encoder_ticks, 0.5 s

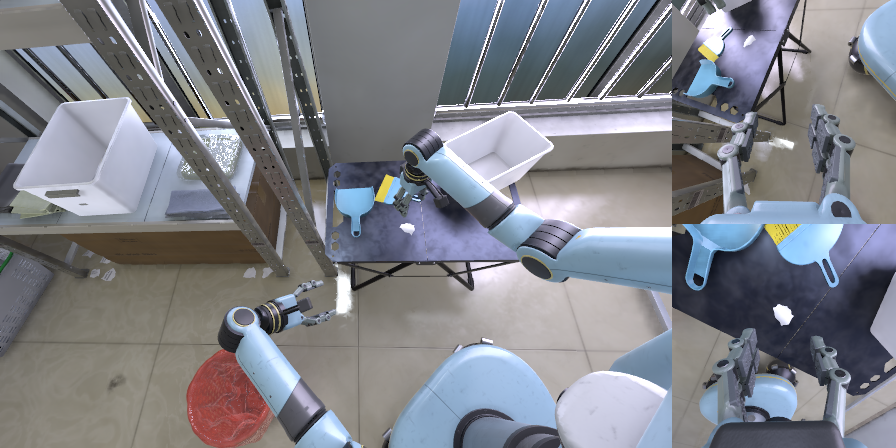R joints 36 7 76 6 -100 8, 557 -295 510, 0 -1 -100, -18 -98 1, 60. L joints 36 -1 64 47 -96 59, 529 65 522, -12 -74 -66, -85 42 -31, 60. Torso joints 213. Camera 310 131 1287, 40 -26 -88, -69 -72 -9
2455,2124,2913,2113,908,2144,60,2458,2039,2781,2586,955,2717,60,213

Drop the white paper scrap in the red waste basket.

2465,2126,2961,2117,877,2148,60,2461,2037,2838,2588,931,2742,60,177
